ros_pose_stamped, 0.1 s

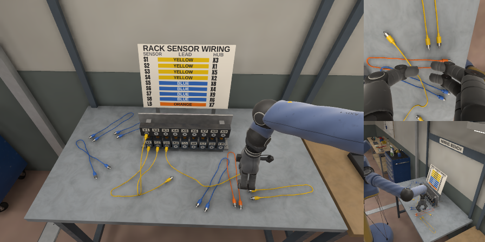R 590 -527 83, -3 0 -100, -99 13 3, 23, tips 0 -23 158, 15 23 160, -15 22 160. Base. Camera 157 -264 853, 72 -1 -70, -2 -100 0
pose: {position: {x: 0.5899, y: -0.5267, z: 0.0830}, orientation: {x: 0.661, y: -0.750, z: -0.013, w: 0.011}}
gripper: {position: 0.0232}
thumb: {thumb_x: 0.0000, thumb_y: -0.0234, thumb_z: 0.1582}
index: {index_x: 0.0152, index_y: 0.0225, index_z: 0.1599}
middle: {middle_x: -0.0152, middle_y: 0.0221, middle_z: 0.1596}
base: {forward: 0.0000, left: 0.0000, turn_left: 0.000}

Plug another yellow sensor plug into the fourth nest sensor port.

pose: {position: {x: 0.5796, y: -0.5565, z: 0.0683}, orientation: {x: 0.704, y: -0.710, z: -0.005, w: 0.008}}
gripper: {position: 0.0231}
thumb: {thumb_x: 0.0000, thumb_y: -0.0237, thumb_z: 0.1581}
index: {index_x: 0.0152, index_y: 0.0231, index_z: 0.1601}
middle: {middle_x: -0.0152, middle_y: 0.0226, middle_z: 0.1595}
base: {forward: 0.0000, left: -0.0001, turn_left: 0.000}
